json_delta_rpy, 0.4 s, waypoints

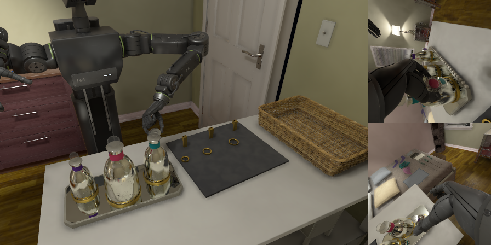R 443 -267 376, 55 57 -61, 44 -82 -37, 81, tips 13 -10 103, 18 89 104, 3 90 105, -11 90 102, -24 88 86. L 491 119 140, 60 -7 -80, 12 99 1, 24, tips 13 -13 104, 13 -61 105, 5 -37 53, -9 -35 47, -18 -35 43. Base. Camera 1203 -150 673, -73 41 -55, 49 87 0

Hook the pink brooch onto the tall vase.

{"right": {"position": {"x": -0.1, "y": -1.1, "z": 0.1}, "rotation": {"roll": 0.0, "pitch": 0.1, "yaw": 0.0}}, "left": {"position": {"x": 24.5, "y": -158.6, "z": 6.0}, "rotation": {"roll": -0.2, "pitch": 0.4, "yaw": -0.2}, "grip": 0.12, "thumb": {"thumb_x": 0.8, "thumb_y": -12.6, "thumb_z": -1.9}, "index": {"index_x": 0.8, "index_y": 11.8, "index_z": -2.1}, "middle": {"middle_x": 0.0, "middle_y": 0.0, "middle_z": -0.1}, "ring": {"ring_x": -0.1, "ring_y": -0.2, "ring_z": -0.1}, "little": {"little_x": 0.3, "little_y": 0.0, "little_z": -0.2}}, "base": {"forward": 0.1, "left": 0.0, "turn_left": 0.0}}
